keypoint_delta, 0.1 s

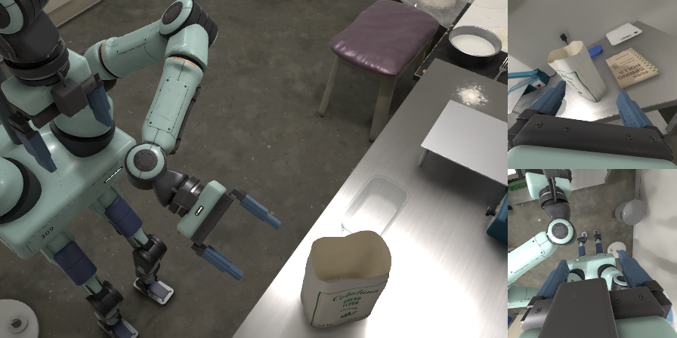R -255 480 433, 0 100 0, -58 0 -82, 94. L -1 669 360, 80 36 -48, -59 56 -58, 94. Camera 823, 0 79 62, 100 0 0

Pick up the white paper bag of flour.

R500500500 L500523462544470513504499563
